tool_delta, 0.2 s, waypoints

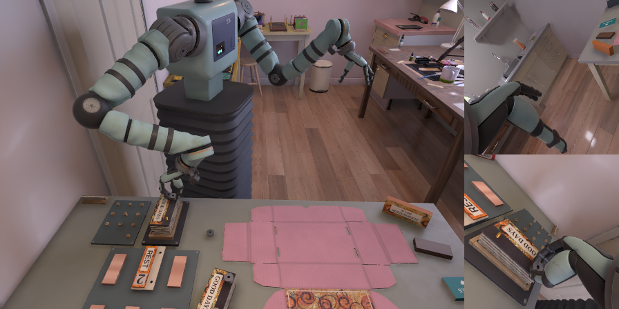R -204 620 681, 0 100 0, -99 0 10, 14, tips 14 25 104, 21 52 105, 5 53 105. L 458 403 1066, 0 100 0, -92 0 40, 81, tips 13 10 103, 18 -89 104, 3 -90 105. Base. Camera 1519, -1 57 82, 100 3 0

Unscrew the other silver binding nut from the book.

R499500501500500480486t499509497i499496499m500495498 L500500499500500500500
